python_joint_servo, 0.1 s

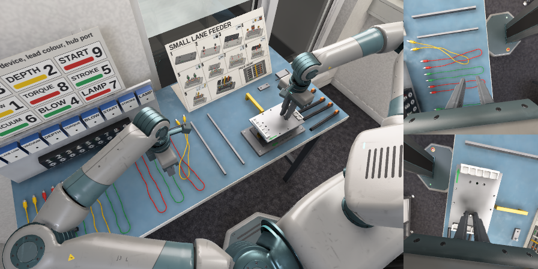R joints 113 53 -111 133 -82 79 -15, 449 -247 969, 0 0 -100, 100 3 0, 15. L joints 106 58 -90 130 105 -95 -17, 450 277 1039, 0 0 -100, -100 0 0, 32. Torso joints 673. Base. Camera 96 315 1775, 47 -23 -85, -50 -87 -4
right.servo_j([1.964, 0.920, -1.930, 2.314, -1.428, 1.385, -0.264])
right.gripper.move(0.015)
left.servo_j([1.857, 1.015, -1.569, 2.264, 1.841, -1.659, -0.305])
left.gripper.move(0.032)
torso.move(0.673)
base.move(0.000, 0.000, 0.000)

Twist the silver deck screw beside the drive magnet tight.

right.servo_j([1.940, 0.926, -1.897, 2.314, -1.431, 1.404, -0.960])
left.servo_j([1.857, 1.015, -1.568, 2.263, 1.842, -1.660, -0.305])
